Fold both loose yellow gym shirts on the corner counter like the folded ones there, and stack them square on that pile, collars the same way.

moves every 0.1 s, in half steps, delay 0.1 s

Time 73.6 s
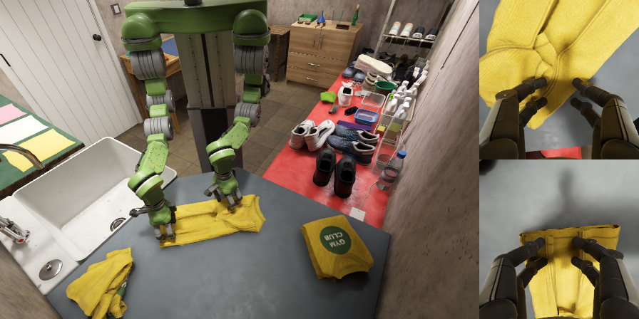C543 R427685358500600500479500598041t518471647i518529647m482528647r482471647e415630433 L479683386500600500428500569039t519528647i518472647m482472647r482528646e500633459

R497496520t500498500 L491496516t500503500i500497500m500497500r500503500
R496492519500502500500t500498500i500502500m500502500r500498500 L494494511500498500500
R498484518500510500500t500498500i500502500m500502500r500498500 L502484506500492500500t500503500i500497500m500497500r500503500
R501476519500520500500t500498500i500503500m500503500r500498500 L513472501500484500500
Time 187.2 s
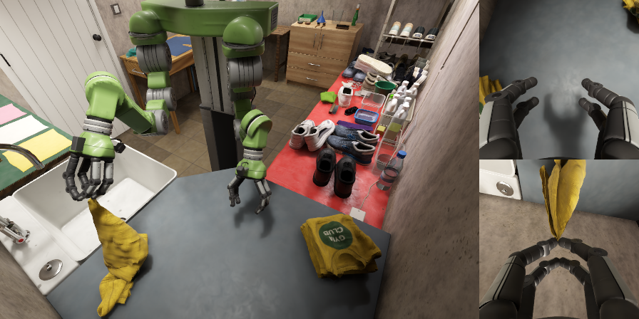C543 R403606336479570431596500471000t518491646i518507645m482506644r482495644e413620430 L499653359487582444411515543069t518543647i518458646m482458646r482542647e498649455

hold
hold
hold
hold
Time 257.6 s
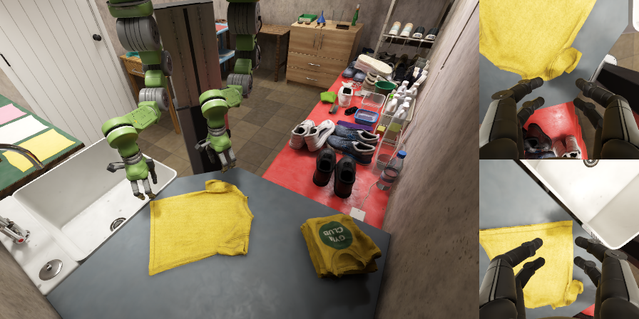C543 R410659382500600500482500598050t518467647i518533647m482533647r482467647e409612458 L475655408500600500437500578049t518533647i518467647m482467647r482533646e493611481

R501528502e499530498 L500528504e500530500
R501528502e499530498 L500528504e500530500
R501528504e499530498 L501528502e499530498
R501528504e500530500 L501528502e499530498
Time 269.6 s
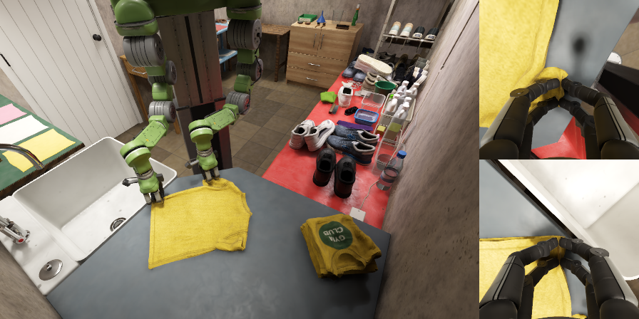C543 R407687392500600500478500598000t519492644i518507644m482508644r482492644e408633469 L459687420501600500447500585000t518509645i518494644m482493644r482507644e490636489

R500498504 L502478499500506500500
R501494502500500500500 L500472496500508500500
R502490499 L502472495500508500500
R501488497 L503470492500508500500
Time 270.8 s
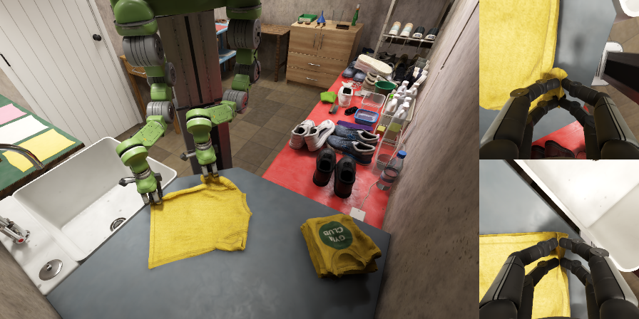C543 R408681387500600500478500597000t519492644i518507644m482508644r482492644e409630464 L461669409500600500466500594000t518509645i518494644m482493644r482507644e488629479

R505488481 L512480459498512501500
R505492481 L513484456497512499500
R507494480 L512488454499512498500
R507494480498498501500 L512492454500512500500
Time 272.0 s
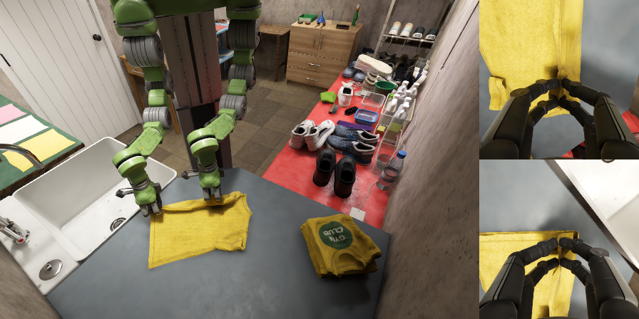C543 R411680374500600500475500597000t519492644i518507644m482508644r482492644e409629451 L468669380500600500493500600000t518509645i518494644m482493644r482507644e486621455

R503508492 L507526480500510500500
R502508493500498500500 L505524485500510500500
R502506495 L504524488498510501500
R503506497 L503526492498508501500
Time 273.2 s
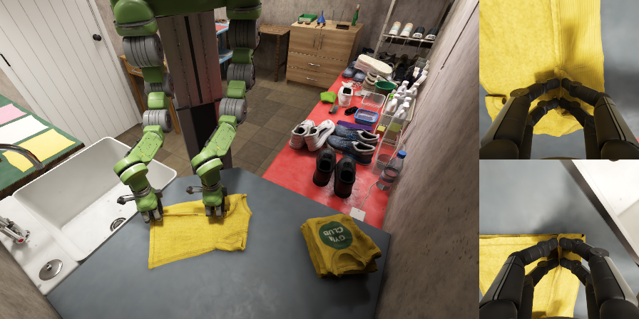C543 R412684371500600500474500597000t519492644i518507644m482508644r482492644e409630448 L470683374501600500508500600000t519509645i518494644m482493644r482507644e486622449

hold
hold
L499480513500496500500
L496462523500494500500
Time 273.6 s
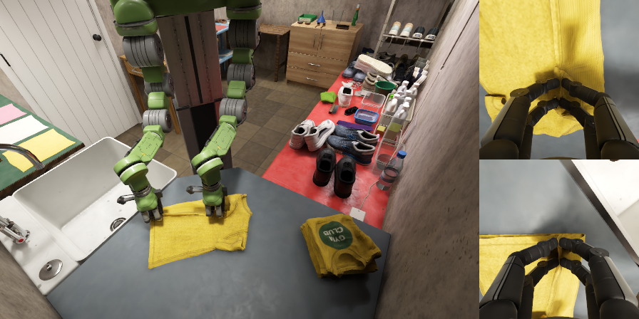C543 R412684371500600500474500597000t519492644i518507644m482508644r482492644e409630448 L470683374500600500508500600000t519509645i518494644m482493644r482507644e487622450

L494458528500492500500
R501498504 L493462531500492500500
L493468533500492500500
L493474533502492499500
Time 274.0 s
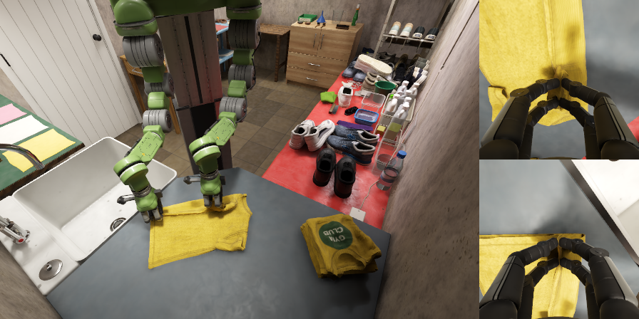C543 R412684371500600500474500597000t519492644i518507644m482508644r482492644e409630448 L468674380500600499502501600000t518509645i518494644m482493644r482507644e486623454

L491482533502492499500
L492488535502492499500
L493494537500488500500
L492496540501486502500
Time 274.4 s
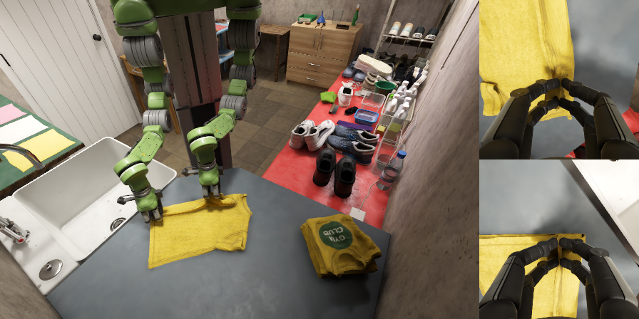C543 R412685371500600500474499597000t519492644i518507644m482508644r482492644e409630448 L466671388501600499494501600000t518509645i518494644m482493644r482507644e486625461

L491500544500484500500
L490500547500484500500
L490502547502484499500
L490502545502484499500
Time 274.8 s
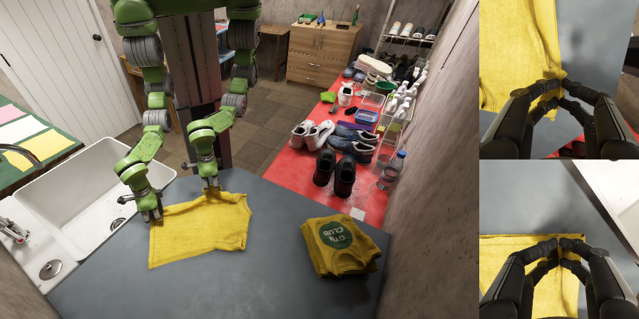C543 R412684371500600500474500597000t519492644i518507644m482508644r482492644e409630448 L464671397501600499482501598000t518509645i518494644m482493644r482507644e487627469

L491502544500484500500e503510531
L491502544501484502500e503514531
L492506540501486502500
L493510537500488500500
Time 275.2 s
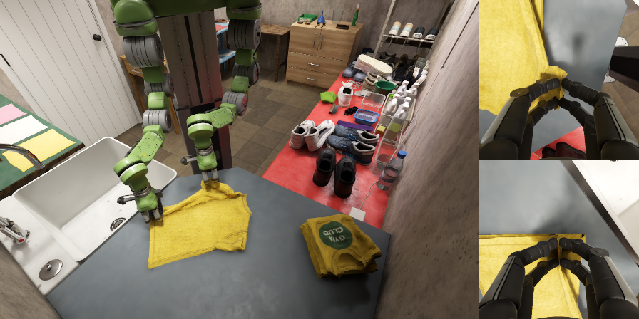C543 R412684371500600500474500597000t519492644i518507644m482508644r482492644e409630448 L462672405500600499472501596000t518509645i518494644m482493644r482507644e487629475

L492514535500488500500
L494520534502488499500
L495524532502488499500
L495524530500488500500
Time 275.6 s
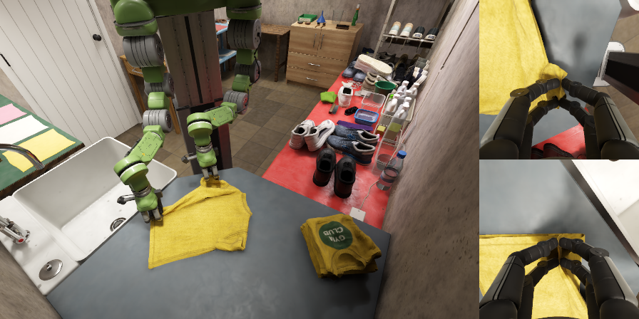C543 R412684371500600500474500597000t519492644i518507644m482508644r482492644e409630448 L460676413501600500462500593000t518509645i518494644m482493644r482507644e489632482

L497516520
hold
hold
hold
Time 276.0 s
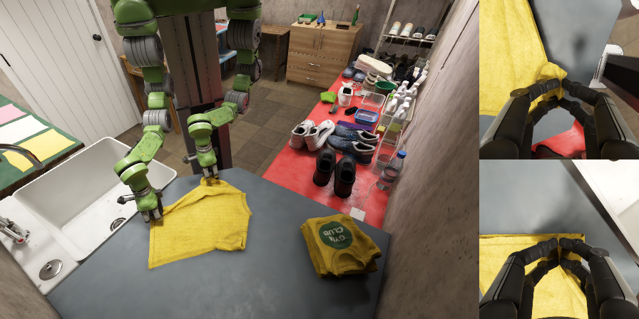C543 R412684371500600500474500597000t519492644i518507644m482508644r482492644e409630448 L460678415501600500459501591000t518509645i518494644m482493644r482507644e489633485

hold
L504506494
L507512484500502500500
L507512480500504500500
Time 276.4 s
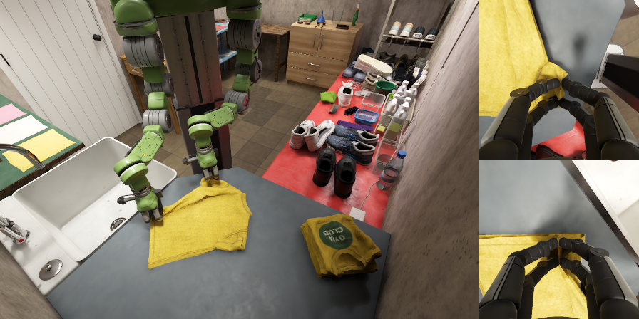C543 R412684371500600500474500597000t519492644i518507644m482508644r482492644e409630448 L460680413501600500460500592000t518509645i518494644m482493644r482507644e489633483

L507508478500506500500
L507504478500508500500
L505498479498508501500
L507494478498508501500
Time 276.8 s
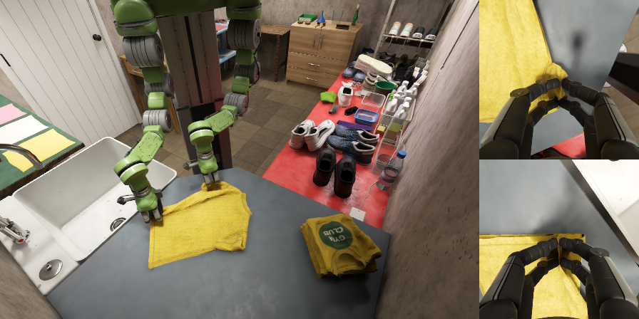C543 R412684371500600500474500597000t519492644i518507644m482508644r482492644e409630448 L461681409501600500464500593000t518509645i518494644m482494644r482507644e488633480

L508492477498510501500
L508494477500510500500
L507494478500508500500
L508492476498508501500
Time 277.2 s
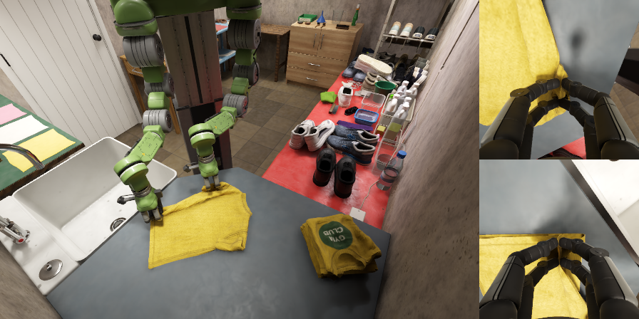C543 R412684371500600500474500597000t519492644i518507644m482508644r482492644e409630448 L463680403501600500471500596000t518509645i518494644m482494644r482507644e488631474

L508492476498510501500
L508494476500510500500
L508496476500510500500t500477487
L508498476498510501500m500529481r500470480
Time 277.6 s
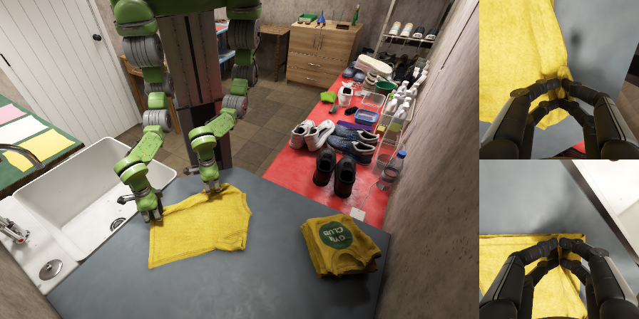C543 R412684371500600500474500597000t519492644i518507644m482508644r482492644e409630448 L464679397500600500479500598000t518509645i518494644m482496643r482505643e487630469

L506498476498510501500
L507500478500510500500
L507502478499510498500i500532479
L508504476497510499500
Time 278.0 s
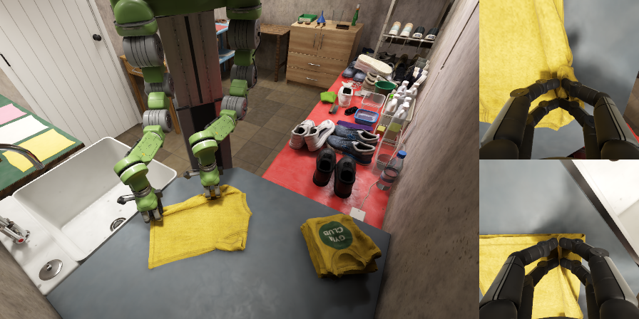C543 R412684371500600500474500597000t519492644i518507644m482508644r482492644e409630448 L466680391501600500486500599000t518509645i518494644m482496643r482505644e487628464

L508504476498510501500
L508504476500510500500
L508506476500510500500
L506508476498510501500
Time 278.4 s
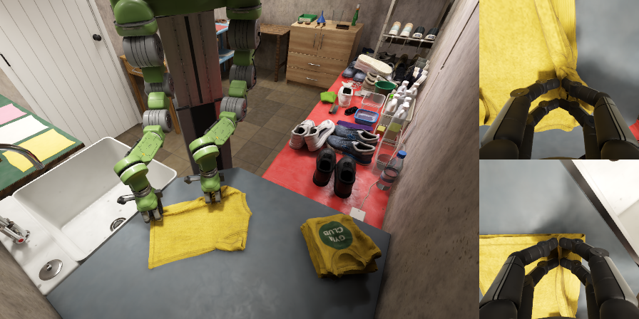C543 R412684371500600500474500597000t519492644i518507644m482508644r482492644e409630448 L467681385501600500494500600000t518509645i518494644m482496643r482505644e487626459

L506506476498508501500
L504504488500506500500
hold
L501498504498500501500
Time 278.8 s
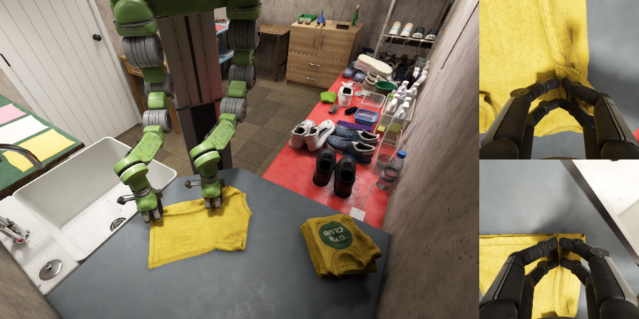C543 R412685371500600500474500597000t519492644i518507644m482508644r482492644e409630448 L468682382501600500498500600000t518509645i518494644m482496643r482505644e486625456

hold
hold
hold
hold
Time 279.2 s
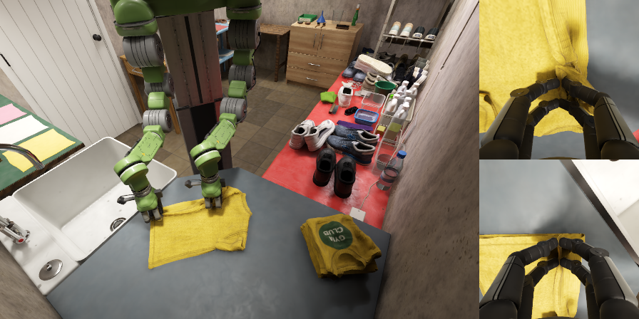C543 R412684371500600500474500597000t519492644i518507644m482508644r482492644e409630448 L468682382500600500498500600000t518509645i518494644m482496643r482505644e487625457

L502498499500508500500
R503498501 L503496497500518500500
R502498499 L504494494500524500500
L504496494500526500500
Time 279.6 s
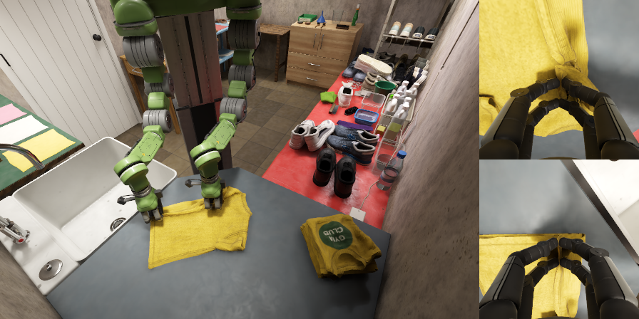C543 R412684371500600500474500597000t519492644i518507644m482508644r482492644e409630447 L468682381500600500509500600000t519509645i518494644m482496643r482505644e487625456

R500498500 L505496496500524500500
R502498499t500520489i500471482m500471482r500529482 L505496496500520500500t500479488i500529482m500526483r500472482
R502498499t500516492i500475486m500475486r500525486 L503496497500512500500t500483491i500523487m500521488r500478487
R503498497t500515493i500478488m500477488r500523488 L503498497t500485493i500520489m500518490r500481489
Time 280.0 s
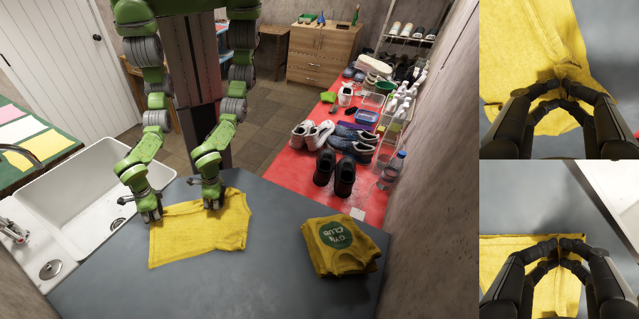C543 R412684370500600500474500597000t519492644i518507644m482508644r482492644e410630447 L469681379500600500523500597000t519509645i518494644m482495643r482505644e487624454

R503498497t500510495i500484492m500483492r500517492 L503500497t500489495i500514493m500512494r500487493
R503498497t500500499i500497499m500497499r500503499 L503500497t500499499i500501499m500499500r500500499
R501498497t500492502i500508502m500507502r500492502 L501500497t500506501i500491502m500490503r500510502
R501498497m500508502r500492502 L501498497t500506502i500491503r500509503
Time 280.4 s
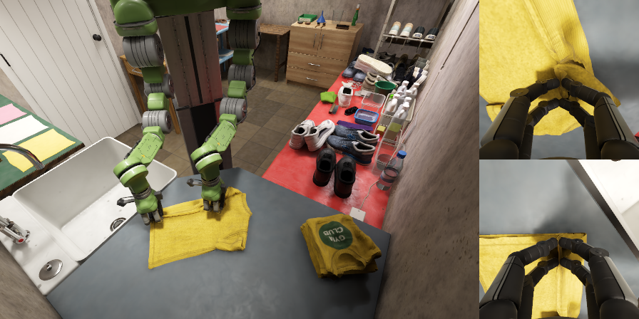C543 R413684369500600500474499597000t519491645i518507644m482508645r482492645e410630446 L469682378500600500524500597001t519510645i518493644m482494644r482507644e487623453

R503498497t500490502i500513502m500512502r500488502 L503498497t500509502i500487503m500488503r500511503
R503498497t500496501i500506501m500505501r500495501 L503500497t500504501i500494501m500494501r500505501
R503498497t500494500i500507500m500507500r500493500 L503500497t500506500i500493500m500492500r500507500
R503498497t500498500i500503500m500503500r500497500 L503500497t500501500i500498500m500498500r500502500
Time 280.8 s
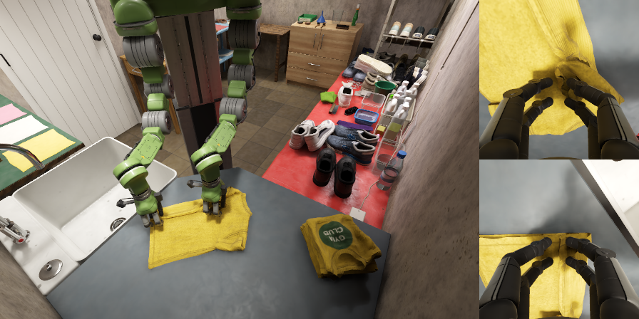C543 R413684368500600500474499597021t519481647i518518646m482518647r482482647e410630445 L469682377500600500524500597021t519519647i518482647m482482647r482517647e487623452

R502498495t500494500i500506500m500506500r500494500 L503498497t500506500i500494500m500493500r500507500
R502498495 L505498496m500495500
R504498488 L506498487
R507498480i500502500m500502500r500498500 L508500477500498500500
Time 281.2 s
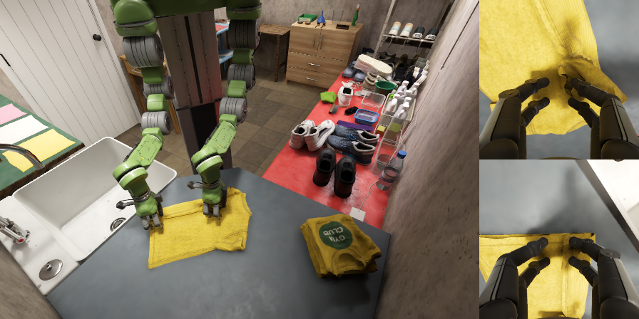C543 R413684365500600500474500597033t519475647i518524646m482524647r482476647e410629442 L470682374500600500524500597033t519525647i518476647m482476647r482524647e487621450

R508496477 L511498472500496500500i500499500m500499500r500501500
R508496476t500499500i500501500m500502500r500499500 L512498476t500501500i500498500m500499500r500501500
R507496478i500501500m500501500r500499500 L509498486498498501500m500499500r500501500
R505494479t500499500i500502500m500501500r500498500 L509496495498496501500t500501500m500499500r500501500
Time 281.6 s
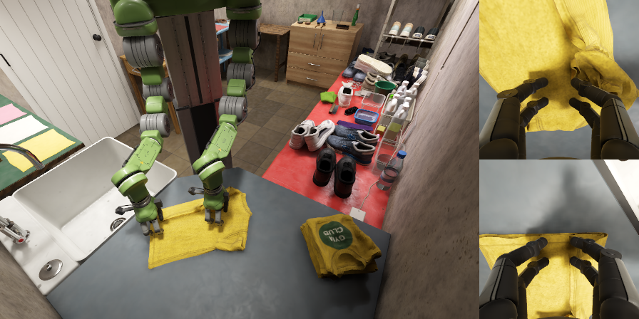C543 R415684360500600501474499597035t519474647i518526646m482526647r482474647e411628437 L472682369500600500522499598035t519526647i518474647m482474647r482525647e487617445

R504490481t500499500m500501500 L511490500498494501500m500499500r500501500
R504482481t500498500i500502500m500502500r500498500 L512482504500492500500t500501500i500499500m500498500r500502500e504502500
R501470480498502501500 L513472506500492500500e505502502
R498460479t500498500i500502500m500502500r500498500 L514462508500492500500t500502500i500498500r500502500e505498502
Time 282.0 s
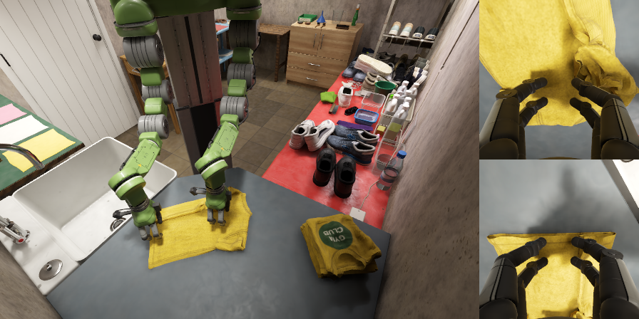C543 R415682356500600501474499597039t519473647i518527646m482527647r482473647e411627433 L474680369500600500517500599037t519527647i518473647m482473647r482527647e488617445

R497450482500502500500 L516450509500492500500m500499500
R497444482500504500500t500498500i500502500m500502500r500498500 L518444512500492500500t500502500m500499500
R495438482 L518434514500492500500i500499500m500499500r500501500
R494436485500502500500 L517436517502494499500
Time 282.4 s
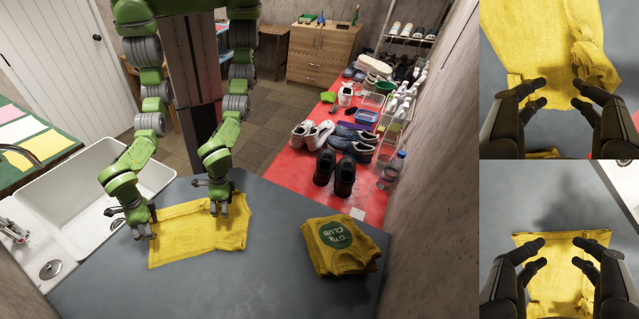C543 R415671351500600500477500597043t519470647i518529647m482529647r482471647e411621428 L478669370500600499511501599041t519529647i518472647m482472647r482528647e490617446

R497458493 L511458513502496499500
hold
hold
hold
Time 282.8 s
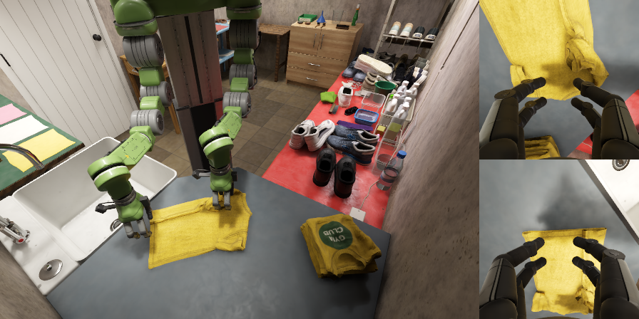C543 R414664349500600500477499597044t519470647i518530647m482530647r482470647e411616425 L479662372500600500509500600042t519529647i518471647m482472647r482529647e490614447

R501498502 L498498505498486501500
L495498510497472503500t500499500i500501500r500499500
L494500513497466503500
L494502513497466503500
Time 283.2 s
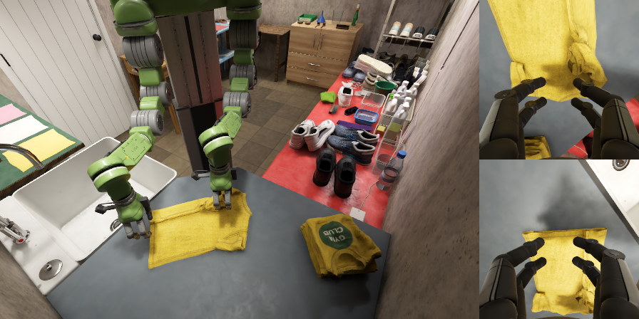C543 R414664348500600501477499597044t519470647i518530647m482530647r482470647e411616424 L479662372499600499495501600041t519529647i518471647m482472647r482529647e490614448

L496502512498466505500
L495504510498468505500m500501500
L497506510497468503500
L497504510497466503500t500499500i500501500r500499500
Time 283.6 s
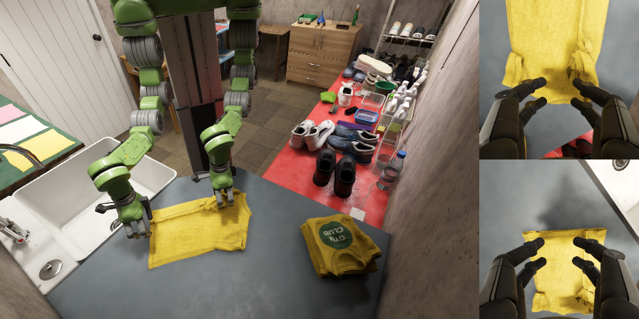C543 R414664349500600501477499597044t519470647i518530647m482530647r482470647e411616424 L477663374497600496470503595040t519528647i518472647m482472647r482528647e491616451

L495506510497466503500m500501500
L498508511497468503500
L497508510496468506500e503514514
L497508510498466505500t500499500i500501500m500501500r500499500e502514512
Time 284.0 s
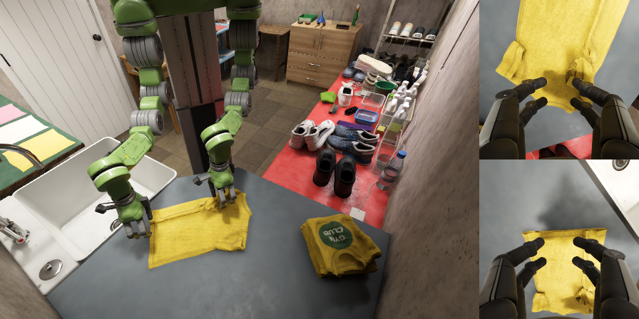C543 R414664349500600500477499597044t519470647i518530647m482530647r482470647e411616424 L476665376496600493447503585038t519527647i518473647m482473647r482527647e491618455

L499508509497466503500e502512512
L498508507497468503500e501510513
L498510507497468503500e501510513
L498510507497468503500t500499500i500501500m500501500r500499500e501510513
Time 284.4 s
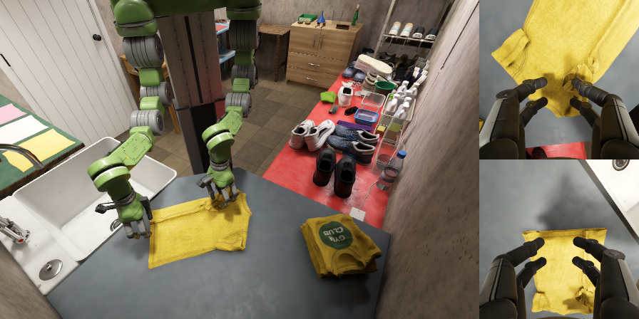C543 R414664349500600501477499597044t519470647i518530647m482530647r482470647e411616424 L476667377495599490427503569037t519526647i518474647m482473647r482527647e491620458

L499512509497468503500e501510513
L498510507498466505500e502510510
L500512506498466505500
L502512506497468503500m500501500r500499500
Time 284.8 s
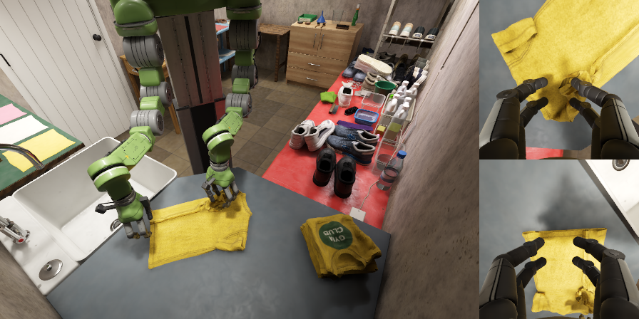C543 R414664349500600500477499597044t519470647i518530647m482530647r482470647e411616424 L475669378495599487412502548035t519526647i518474647m482474647r482526647e491623461

L500512506497468503500
L500510504497468503500
L500512504496470501500
L502516506496474501500
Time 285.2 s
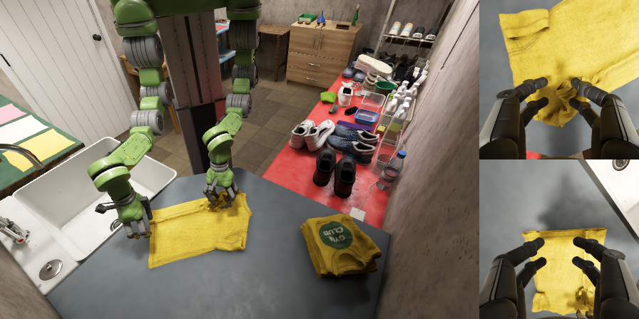C543 R414664349500600500477499597044t519470647i518530647m482530647r482470647e411616424 L475672378496599483403500525035t519525647i518474647m482475647r482525647e491624463

L503518503496478501500
L504520505496478500500
L504522505496478500500
L503520503496480501500
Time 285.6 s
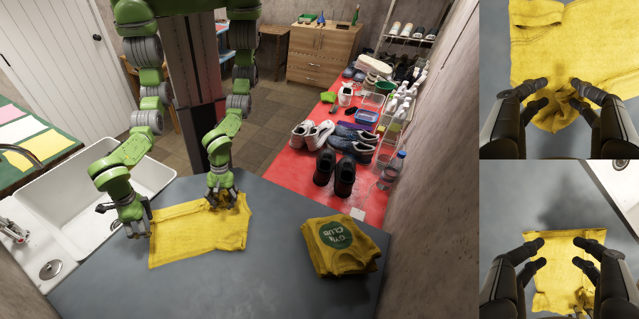C543 R414664349500600501477499597044t519470647i518530647m482530647r482470647e411616424 L476677378500598480400501506035t519525647i518474647m482475647r482525647e491627466

L501512504498488501500
hold
hold
hold
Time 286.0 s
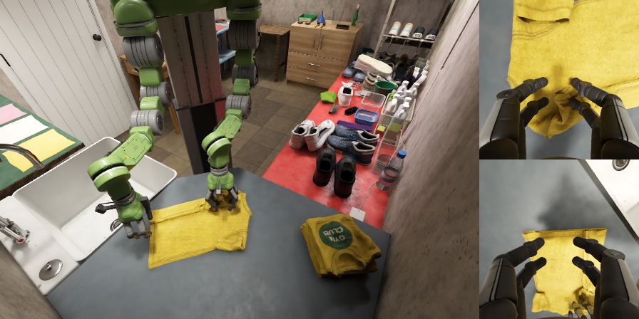C543 R414664349500600500477499597044t519470647i518530647m482530647r482470647e411616424 L476679379501598479400501500035t519525647i518474647m482475647r482525647e491628467

L501504502500498500500
L501510502500496500500
L501514502
L501516502500498500500
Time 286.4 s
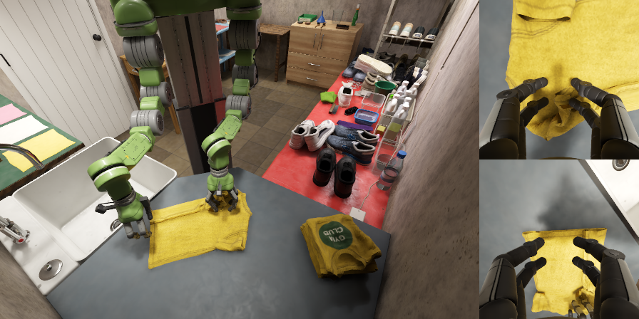C543 R414664349500600500477499597044t519470647i518530647m482530647r482470647e411616424 L476681378501598480400501498035t519525647i518474647m482475647r482525647e491628467

L500514500498496501500
L498510501
L499506503
hold
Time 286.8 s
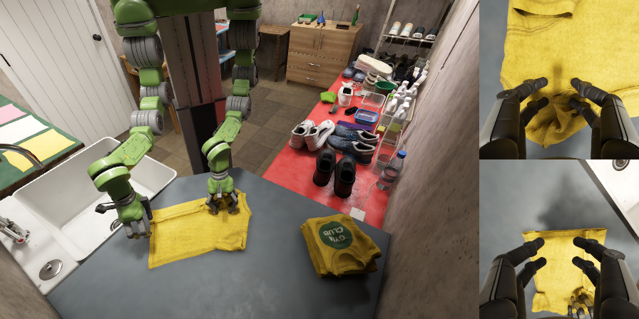C543 R414664349500600500477499597044t519470647i518530647m482530647r482470647e411616424 L476684378501598479400500497035t519525647i518474647m482475647r482525647e491629467

hold
Lt500498500i500503500m500502500r500498500
Lt500496499i500506499m500505499r500494499
Lt500497500i500502500m500502500r500498500
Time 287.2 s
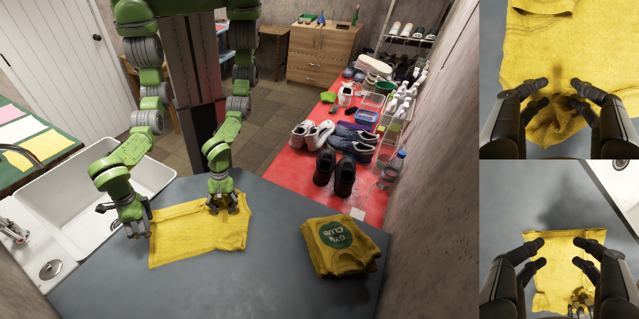C543 R414664349500600500477499597044t519470647i518530647m482530647r482470647e411616424 L476684378501598479400500497032t519524647i518476647m482476647r482524647e491629467

Lt500497499i500504499m500504499r500496499
Lt500492498i500510497m500510497r500490497
Lt500499500i500501500m500501500r500499500
Lt500495499i500507498m500507498r500492498
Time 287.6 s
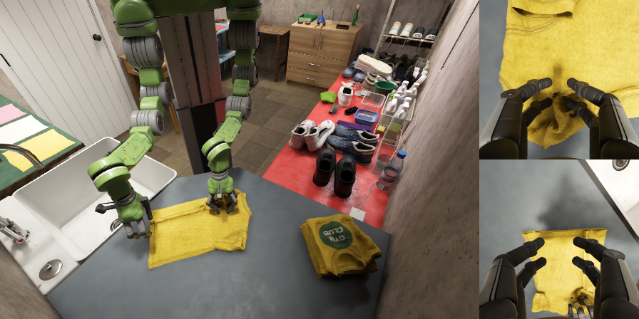C543 R414664349500600500477499597044t519470647i518530647m482530647r482470647e411616424 L476684378501598479400500497018t519518645i518484645m482484645r482516645e491629467

Lt500502501i500497502m500497502r500503502
Lt500500501i500499502m500499502r500501502
Lt500499500i500500501m500500501r500500501
Lt500494498i500509497m500509497r500491497
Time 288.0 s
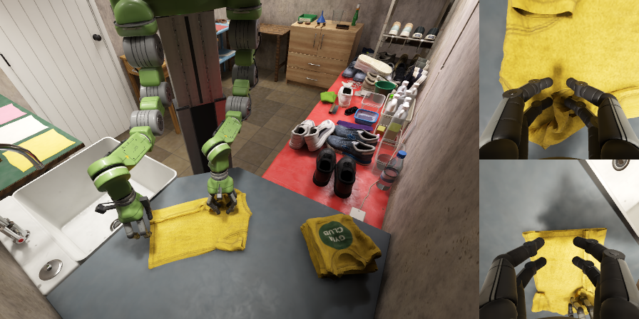C543 R414664349500600500477499597044t519470647i518530647m482530647r482470647e411616424 L476684378501598479400500497019t519518646i518482647m482482647r482517647e491629467

Lt499500500i500501500m500501500r500499500
Lt500496499i500507498m500507498r500493498
Lt500501502i500497502m500497502r500503502
Lt500499500i500503499m500503499r500497499
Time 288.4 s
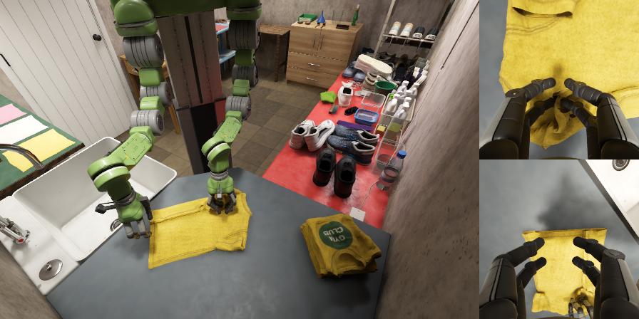C543 R414664349500600500477499597044t519470647i518530647m482530647r482470647e411616424 L476684378501598479400500497010t518514645i518488645m482488645r482511645e491629467

Lt500494497i500510496m500510496r500490496
Lt500497501i500501501m500501501r500500501
Lt500498500i500502500m500502500r500498500
Lt500503502i500495503m500497502r500503502
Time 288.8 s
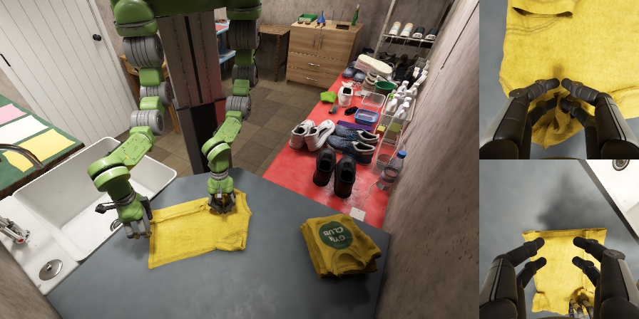C543 R414664349500600500477499597044t519470647i518530647m482530647r482470647e411616424 L476684378501598479400500497003t518511646i518492645m482490645r482509645e491629467

Lt500501500
Lt500499501i500499501m500500501r500500501
Lt500498499i500503499m500503499r500497499
Lt500493497i500512495m500511495r500489495
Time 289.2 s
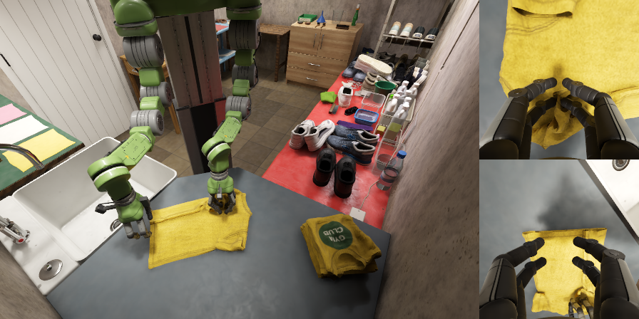C543 R414664349500600500477499597044t519470647i518530647m482530647r482470647e411616424 L476684378501598479400500497005t518511646i518490646m482490646r482510646e491629467

Lt500499500i500502500m500501500r500499500
Lt500496499i500506498m500507498r500493497
Lt500492497i500511495m500514494r500486494
Lt500498501i500499501m500501501r500499501
